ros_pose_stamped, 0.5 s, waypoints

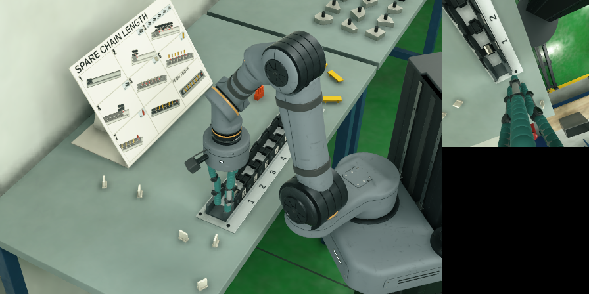R 325 -147 87, 1 1 -100, -88 47 -1, 20. Base. Camera 639 940 1272, -20 -72 -67, -96 27 0
pose: {position: {x: 0.3253, y: -0.1472, z: 0.0869}, orientation: {x: -0.513, y: 0.858, z: -0.001, w: 0.007}}
gripper: {position: 0.0200}
base: {forward: 0.0000, left: 0.0000, turn_left: 0.000}

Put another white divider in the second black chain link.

pose: {position: {x: 0.4144, y: 0.0089, z: 0.0563}, orientation: {x: -0.382, y: 0.924, z: 0.001, w: 0.006}}
base: {forward: -0.0002, left: 0.0000, turn_left: 0.000}
